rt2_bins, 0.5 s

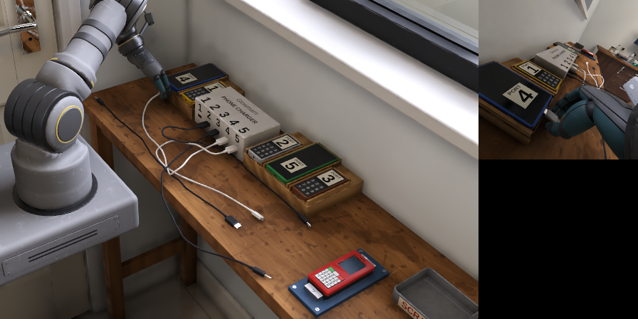R 447 276 836, 34 3 -94, -4 -100 -5, 19, tips 13 24 104, 18 55 105, 3 55 105. Base. Camera -267 -941 1689, 50 63 -60, 81 -59 5

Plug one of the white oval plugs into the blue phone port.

0 128 128 128 128 128 128 255 130 146 121 128 115 124 129 120 125 128 128 128
